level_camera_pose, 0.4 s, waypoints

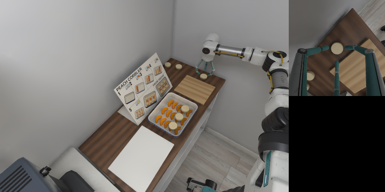R 396 932 982, 6 100 8, -39 9 -92, 64, tips 0 -39 200, 33 19 199, -33 19 199. Base. Camera 989, -6 77 64, 100 7 0
R599733495506600508461509408064t500500500i500500500m500500500 B500500500

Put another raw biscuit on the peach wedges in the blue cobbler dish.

R600744496506600507461509408067t500499500i501501500
